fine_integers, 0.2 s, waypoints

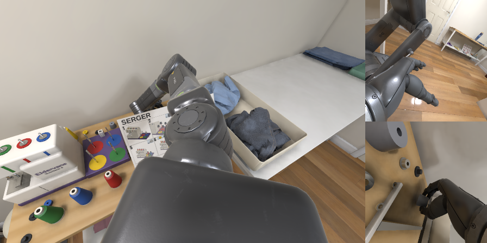R 278 -691 792, -60 -40 -69, 55 -83 0, 26, tips 15 26 124, 24 68 125, 6 66 125, -10 43 56, -22 42 51. L -83 334 552, -77 44 -47, 51 86 -3, 96, tips 15 12 123, 21 -106 124, 4 -106 125, -13 -107 122, -28 -104 102. Base. Head -77 49. Camera 12 -78 1432, 14 -64 -75, -98 -22 1
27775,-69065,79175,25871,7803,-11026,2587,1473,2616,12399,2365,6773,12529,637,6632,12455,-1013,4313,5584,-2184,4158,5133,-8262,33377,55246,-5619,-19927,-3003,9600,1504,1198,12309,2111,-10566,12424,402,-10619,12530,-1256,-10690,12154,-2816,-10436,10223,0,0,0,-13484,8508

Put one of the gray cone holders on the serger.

27808,-69125,78766,25877,7813,-11000,1074,1743,4238,11992,2212,5516,12170,627,6321,12279,-1026,4343,5559,-2111,4073,5211,-8254,33385,55253,-5627,-19912,-2986,9600,1502,1198,12309,2112,-10565,12424,402,-10619,12530,-1256,-10691,12154,-2816,-10436,10223,-4,-1,0,-13455,8491
